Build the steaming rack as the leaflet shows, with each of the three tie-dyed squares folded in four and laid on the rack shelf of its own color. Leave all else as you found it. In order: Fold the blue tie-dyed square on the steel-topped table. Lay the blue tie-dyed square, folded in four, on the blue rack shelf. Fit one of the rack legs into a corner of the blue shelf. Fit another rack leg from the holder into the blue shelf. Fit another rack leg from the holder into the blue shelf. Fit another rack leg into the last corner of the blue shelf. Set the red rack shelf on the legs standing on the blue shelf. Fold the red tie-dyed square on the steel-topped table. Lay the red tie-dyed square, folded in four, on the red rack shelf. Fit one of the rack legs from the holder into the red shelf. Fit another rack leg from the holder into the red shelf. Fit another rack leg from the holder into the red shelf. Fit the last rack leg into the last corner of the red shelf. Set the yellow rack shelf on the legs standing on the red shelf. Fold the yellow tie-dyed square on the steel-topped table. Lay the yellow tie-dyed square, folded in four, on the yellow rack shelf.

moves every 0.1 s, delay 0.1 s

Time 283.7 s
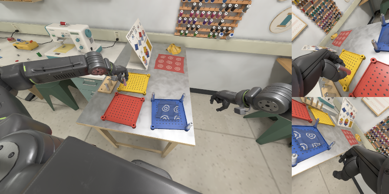C552 R582602318500600500471500596017t512518604i512560605m506536562r492534555l482533550e626544232 L471599357505600508442509419011t513475604i520451606m505452605r492464548l481465543e389550298 E520552

L534500454499517500500
L534500454499518500500
L534500454499518499500
L533500455499517499500
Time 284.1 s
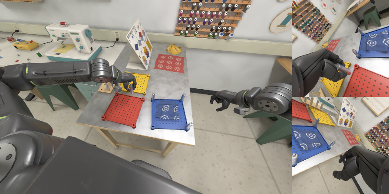C552 R582602318500600500471500596017t512518604i512560605m506536562r492534555l482533550e626544232 L482599342506600506427508432011t513475604i520451606m505452605r492464548l481465543e390549300 E520552

L533500456499517499500
L533502456500515500500t500490498m500503499r500499499e518497521
L532504458500513500500e524497524
L524504469499509500500
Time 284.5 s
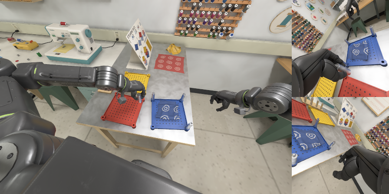C552 R582602318500600500471500596017t512518604i512560605m506536562r492534555l482533550e626544232 L493600327507600505416509447011t512475604i520451606m505451605r492464547l481465543e395549306 E520552

L513503482
hold
hold
Lt501492498
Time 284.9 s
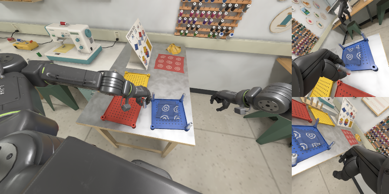C552 R582602318500600500471500596017t512518604i512560605m506536562r492534555l482533550e626544232 L498601321507600504413508452011t512474605i520451606m505451606r492463547l481465543e399548311 E520552

Lt501494498i499505499m500503499r500501501l501500501
hold
Lt501493498r500501502
Ll500500501
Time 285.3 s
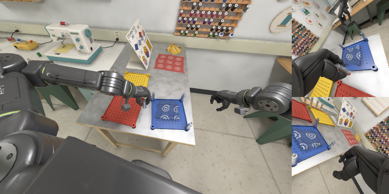C552 R582602318500600500471500596017t512518604i512560605m506536562r492534555l482533550e626544232 L498601321507600503413508452011t512475604i520451606m505451606r492464548l482465544e399548311 E520552

hold
L499500500
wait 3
L501502497501502500500
L503506495501505500500
L506512492500509500500
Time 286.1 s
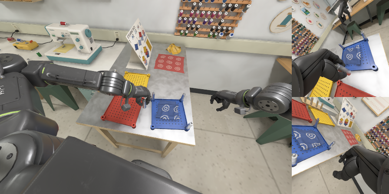C552 R582602318500600500471500596017t512518604i512560605m506536562r492534555l482533550e626544232 L498601321507600504412508452011t512475604i520451606m505451606r492465549l482465544e399548311 E520552

L508516490500513499500
L509519488500516499500
L511519486501518499500
L511519485501518500500
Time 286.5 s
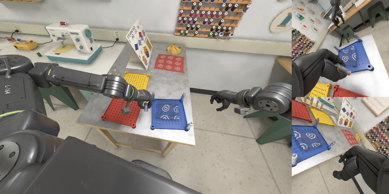C552 R582602318500600500471500596017t512518604i512560605m506536562r492534555l482533550e626544232 L501606318508600503407509465011t512475604i520451606m505451606r492465549l482465544e401550312 E520552

L512518484501518500500t502491498i499505498
L512515482500519500500t502490497m500504498r500500499
L513513480500519500500i499506498l500500499
L512510478500519500500r499499498e518498513
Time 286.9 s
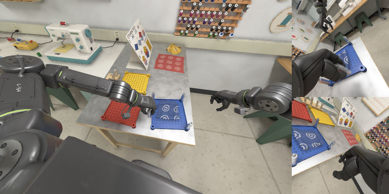C552 R582602318500600500471500596017t512518604i512560605m506536562r492534555l482533550e626544232 L505613313508600502401509486011t512475604i520451606m505451606r492465549l482465544e406552316 E520552

L511510478500518500500e520497513
L508511483500516500500e516497511
L505512489500513499500e513498508
L502512494
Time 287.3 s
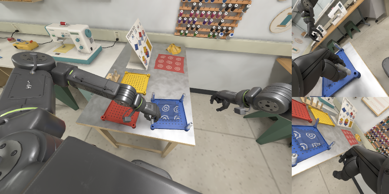C552 R582602318500600500471500596017t512518604i512560605m506536562r492534555l482533550e626544232 L509616306509600500401508507011t513475604i521451606m505451605r491464547l481465543e412551320 E520552

L500511497500504500500
L499508498
hold
hold
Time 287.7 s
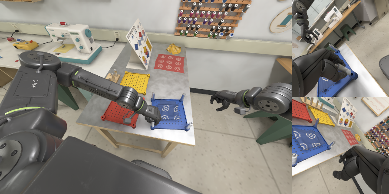C552 R582602318500600500471500596017t512518604i512560605m506536562r492534555l482533550e626544231 L509621305509600499401509515011t513475604i521451606m505451605r491464547l481465543e414552321 E520552

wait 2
L499501499
L499503499
L499505499
L499506499
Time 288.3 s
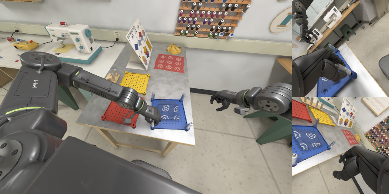C552 R582602318500600500471500596017t512518604i512560605m506536562r492534555l482533550e626544231 L509621305509600499401509515011t513475604i521451606m505451605r491464547l481465543e414553321 E520552

L499506499
L500506500
L500505500
L500505499
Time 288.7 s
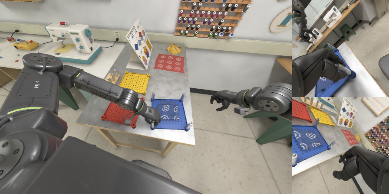C552 R582602318500600500471500596017t512518604i512560605m506536562r492534555l482533550e626544231 L509624305509600499401509515011t513475604i521451606m505451605r491464547l481465543e414554321 E520552

L499505499
L499505499
L499504499
hold
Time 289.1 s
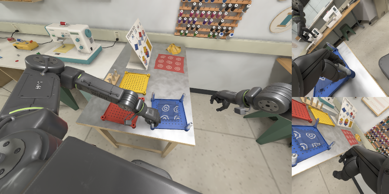C552 R582602318500600500471500596017t512518604i512560605m506536562r492534555l482533550e626544232 L509625305509600499401509515011t513474604i521451606m505451605r491464547l481465543e415555321 E520552

L499499499t503491498
hold
hold
hold
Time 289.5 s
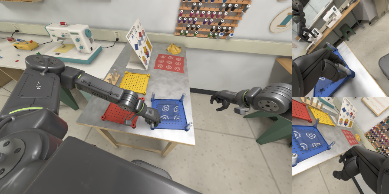C552 R582602318500600500471500596017t512518604i512560605m506536562r492534555l482533550e626544232 L509625305509600499401509515011t513474604i521451606m505451605r491464547l481465543e415555321 E520552

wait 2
Lt501494499i499504499m500502499
Lt500499500i500501500m500501500
Lt500501500i500499500m500499500
Lt500502500i500498500m500498500
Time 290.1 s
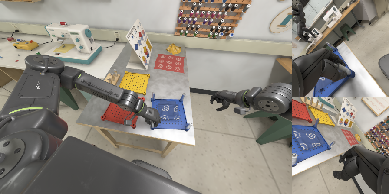C552 R582602318500600500471500596017t512518604i512560605m506536562r492534555l482533550e626544232 L509625305509600499401509515013t513476605i521450606m505450606r491464547l481465543e415555321 E520552

Lt500502500i500498500m500498500
Lt500503500i500497500m500497500
Lt500507500i499491499m500491500r500501502l500500501
Lt500507500i499489499m500490500l501502503
Lt500504500i499492499r500502505l501502504
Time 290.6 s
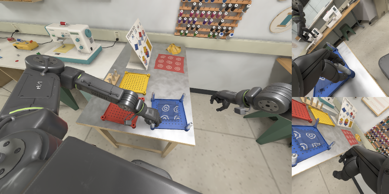C552 R582602318500600500471500596017t512518604i512560605m506536562r492534555l482533550e626544231 L509625305509600499401509515024t513481605i521444606m505444605r491464548l481465544e415555321 E520552

Lt500501500r500500504l500501502
Lr500500503l500500501
Lr500500503l500500501
Lr500500502
Ll501500501
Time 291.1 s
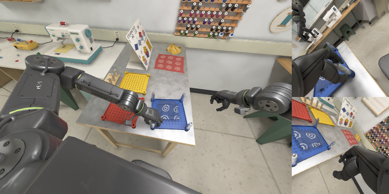C552 R582602318500600500471500596017t512518604i512560605m506536562r492534555l482533550e626544231 L509625305509600499401509515032t513483605i520438605m505439606r491465553l482467547e415555321 E520552

Lr500500501l501500501
Ll501500501
L499499499l500500501
L499495499r500501501l500500502
L500489499
L500481499
L500475499
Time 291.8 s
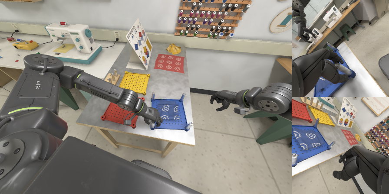C552 R582602318500600500471500596017t512518604i512560605m506536562r492534555l482533550e626544231 L509624305509600499401509515032t513483605i520438605m505439606r491466555l482467550e414554321 E520552

L500472499
L499472500500499500500
L499476502499495501500
L499480506499491502500
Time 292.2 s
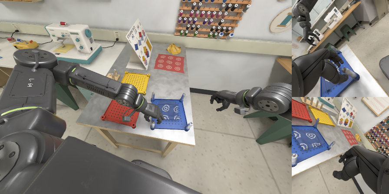C552 R582602318500600500471500596017t512518604i512560605m506536562r492534555l482533550e626544232 L509614305509600500401509514032t513483605i520438605m505439606r491466556l482467550e412548320 E520552

L498484512499488503500
L497486519500487504500
L496487526500487504500
L495489531500487504500e498490498
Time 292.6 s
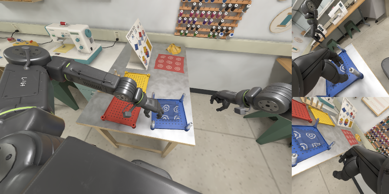C552 R582602318500600500471500596017t512518604i512560605m506536562r492534555l482533550e626544232 L508609309506600499400506502032t513483605i520438605m505439606r491466556l482467550e411546320 E520552

L495492534500488503500e498491498
L495495532500489503500e499492499
L496497525500492502500
L497498517500494502500
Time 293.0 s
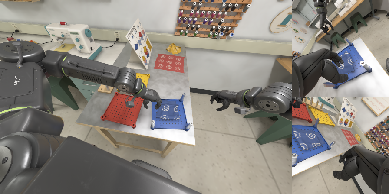C552 R582601318500600500471500596017t512518604i512560605m506536562r492534555l482533550e626544231 L507605321501600499401501486032t513483605i520438605m505439606r491466556l482467550e411543319 E520552

hold
hold
hold
hold
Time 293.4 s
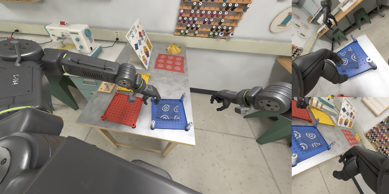C552 R582601318500600500471500596017t512518604i512560605m506536562r492534555l482533550e626544231 L506605324500600499402500483032t513483605i520438605m505439606r491466556l482467550e411542319 E520552

B499499503
B494496516
B488490534
B483485549
B480483555
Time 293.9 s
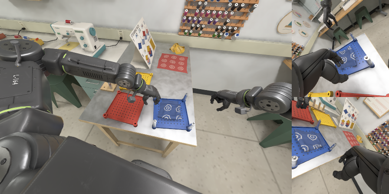C552 R582601317500600500471500596017t512518604i512560605m506536562r492534555l482533550e626544230 L506605324500600499402500483032t513483605i520438605m505439606r491466556l482467550e411542318 E520552

B481485552
L500500500 B485488541
B492493524
B497497512
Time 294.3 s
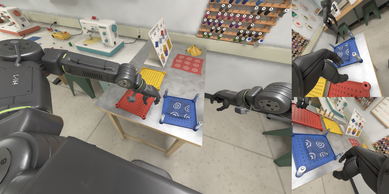C552 R582601318500600500471500596017t512518604i512560605m506536562r492534555l482533550e626544233 L506605325500600500402500483032t513483605i520438605m505439606r491466556l482467550e411542320 E520552

B499497515
B498493528
B497489542
B496487554
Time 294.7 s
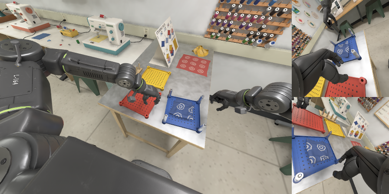C552 R582601317500600500471500596017t512518604i512560605m506536562r492534555l482533550e626544231 L506605324500600499402500483032t513483605i520438605m505439606r491466556l482467550e411542318 E520552

B496485564
B495483570
B495481573
B495482573
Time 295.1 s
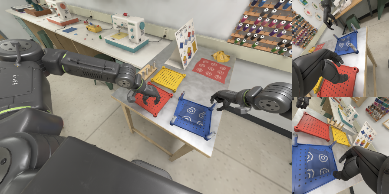C552 R582601318500600500471500596017t512518604i512560605m506536562r492534555l482533550e626544231 L506605324500600499402500483032t513483605i520438605m505439606r491466556l482467550e411542319 E520552

B495483569
B495485562
B496487553
B497490542
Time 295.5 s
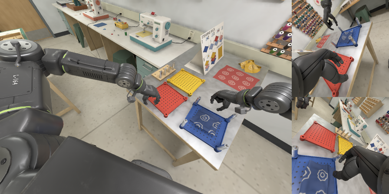C552 R582601318500600500471500596017t512518604i512560605m506536562r492534555l482533550e626544234 L506605325500600499402500483032t513483605i520438605m505439606r491466556l482467550e409542317 E520552

B498493528
B499496513
hold
hold
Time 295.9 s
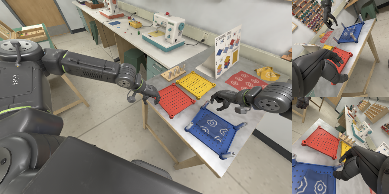C552 R582601318500600500471500596017t512518604i512560605m506536562r492534555l482533550e626544232 L506605325500600499402500483032t513483605i520438605m505439606r491466556l482467550e411542319 E520552

hold
hold
Lt500502500i500497501m500502499
Lt500509501i498489502m499513491
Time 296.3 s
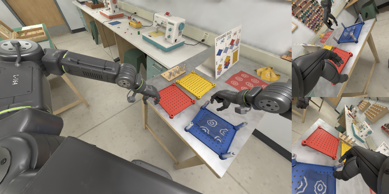C552 R582601318500600500471500596017t512518604i512560605m506536562r492534555l482533550e626544231 L506605324500600499402500483032t513483605i520438605m505439606r491466556l482467550e411542319 E520552

Lt500519501i496481501m499523475
Lt500524499i494478498m500521466
Lt500519498i495484497m501512470
Li496491497
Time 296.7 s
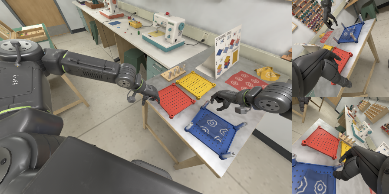C552 R582601318500600500471500596017t512518604i512560605m506536562r492534555l482533550e626544231 L506605324500600499402500483052t513504605i515416606m505462576r491466556l482467550e411542319 E520552

Lm500501493
Lm500500496
Lm500499497
hold
hold
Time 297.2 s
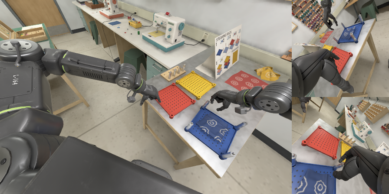C552 R582601318500600500471500596017t512518604i512560605m506536562r492534555l482533550e626544231 L506605324500600499402500483060t513510603i513413604m505463563r491466556l482467550e411542319 E520552

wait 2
E486500
E460500
E434500
E424500
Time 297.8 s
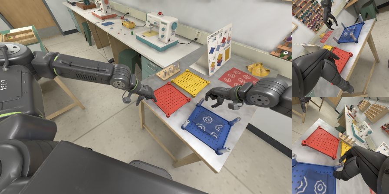C552 R574601325500600500462500593017t512518604i512560605m506536562r492534555l482533550e626544243 L498605325500600499403500474060t513510603i512413604m505463563r491466556l482467550e403542311 E515552

E437500
hold
hold
hold
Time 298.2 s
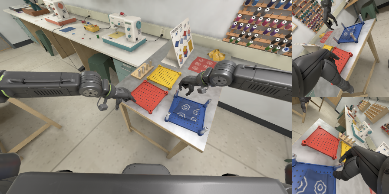C552 R549601340500600500441500580017t512518604i512560605m506536562r492534555l482533550e619544273 L475605321500600499413500451060t513510603i512413604m505463563r491466556l482467550e387542284 E501552

hold
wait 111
R497499501500501500500t500494500i500506500 L499500502500498500500t500490501i500506501
R495499504501502499500 L499500505500495500500t500485501i500511501
R491500509501504498500 L498500511500490500500t500485501i500512501
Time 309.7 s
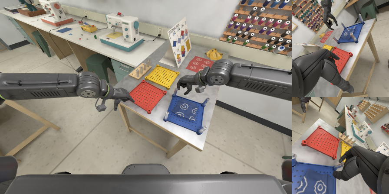C552 R548601341500600500440500580019t512518604i512561605m506536562r492534555l482533550e619544275 L474605321500600499414500450057t513508604i512414605m505463563r491466556l482467550e386542283 E500552

R488500513501506497500 L496500516500486500500t500488500
R484500516502507497500 L495500520501483500500t500494500i500507499
R484501518502508497500 L495501521501481500500t500494500i500508499
R484501518502508497500 L496501521501481500500t500496500i500501500m500500499
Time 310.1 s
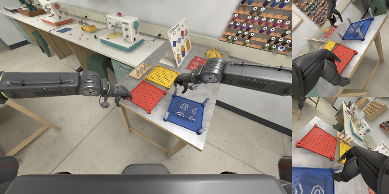C552 R544601345503600501445501583026t512513604i512566605m506536562r492534555l482533550e615543281 L473605326500600499422499438034t513492605i513427606m505463563r491466556l482467550e387543284 E500552

R485501517502508496500 L496502521500480500500t500489499i500505500m500500497r500500498l500500498
R486501516503508496500 L496503521500480500500t500498500i500502500m500501500r501500500l501500500
R487502516503509496500 L496504520501480500500t500499500i500506500
R488503515502509497500 L496505519501480500500t500504500i500501500m500500502r500500501l500500501e510502511
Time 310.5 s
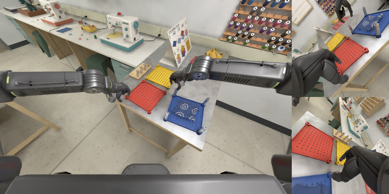C552 R539602351507600502453502588026t512513604i512566605m506536562r492534555l482533550e609542288 L472606334500600499438499421023t513484604i513433605m505463561r492466555l482467549e389544287 E500552

R489503514502508497500 L496505519501480500500
R490504513502508496500 L496505519501480501500
R491504513502508496500 L496506518501480501500i500499500
R492505512502509496500 L497506517501480501500
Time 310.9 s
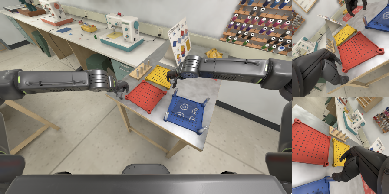C552 R536603357511599503462501593026t512513604i512566605m506536562r492534555l482533550e602542294 L470608341500600499459500409026t513488604i513434605m505463563r492466556l482467550e393545290 E500552

R493505511503509496500 L497507516501480500500
R494506510503508496500e482501513 L497508516500480500500
R495507509502508497500e482500512 L497509516500481500500
R496512509502507497500 L497512515500483500500
